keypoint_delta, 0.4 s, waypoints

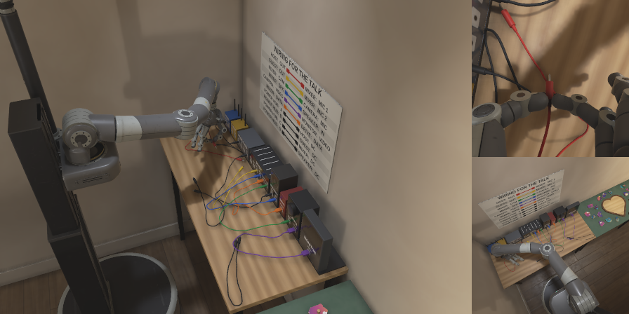R -126 1310 1699, 3 97 -25, -83 -11 -55, 4, tips 0 -15 159, 30 94 177, 0 12 161, -30 94 176. Base. Camera 1382, -1 64 77, 100 1 0

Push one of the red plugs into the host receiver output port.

R480500553530497509550498502t500517488i500500500m500474482r500500500 B500500500
